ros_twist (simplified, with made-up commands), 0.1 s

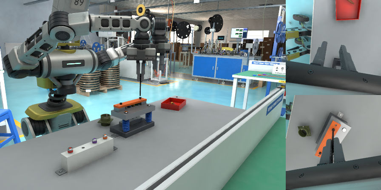R 458 86 1001, -1 0 -100, 75 66 -1, 5. L 375 310 1021, 0 0 -100, 100 -1 0, 30. Base. Camera 1032 -566 1143, -63 74 -24, 75 66 2

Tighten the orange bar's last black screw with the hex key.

right_twist: {linear: {x: 0.000, y: 0.007, z: -0.003}, angular: {x: 0.04, y: -0.01, z: 2.20}}
right_gripper: {position: 0.000}
left_twist: {linear: {x: 0.000, y: 0.000, z: 0.000}, angular: {x: 0.00, y: 0.00, z: 0.00}}
left_gripper: {position: 0.030}
cmd_vel: {linear: {x: 0.000, y: 0.000}, angular: {z: 0.00}}
